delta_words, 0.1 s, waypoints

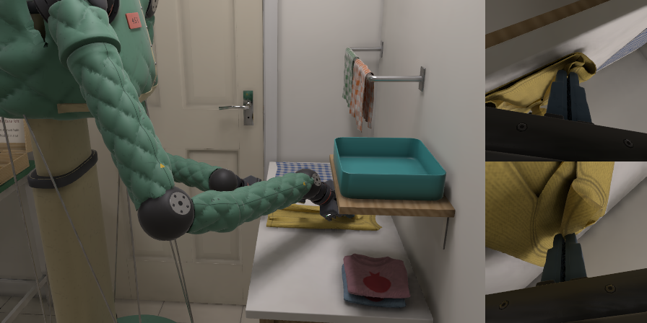R 318 660 1324, 71 62 33, 9 -54 84, 2. L 85 671 1419, 75 54 37, 9 -64 76, 1. Base. Camera 1477, -1 34 94, 100 2 0

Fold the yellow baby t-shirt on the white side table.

R left 1 near 3 tipnear 3 tipleft 1 close 1 L left 1 near 6 tipnear 3 close 1 B500500500
